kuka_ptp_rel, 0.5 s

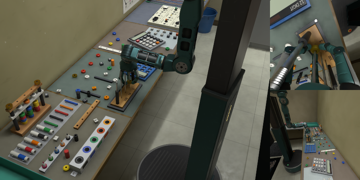R joints -13 -7 103 -39 -78 -114, 372 -13 72, 0 -6 -100, -62 78 -4, 26, tips 0 -21 152, 19 11 152, -19 11 152. Torso joints 779. Base. Camera -314 999 1008, 42 -65 -63, -84 -54 0

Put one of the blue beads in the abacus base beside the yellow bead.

GRIP(36.6)
SET_thumb({thumb_x 0.0, thumb_y -3.6, thumb_z 0.0})
SET_index({index_x 3.2, index_y 1.4, index_z 0.0})
SET_middle({middle_x -3.2, middle_y 1.4, middle_z 0.0})
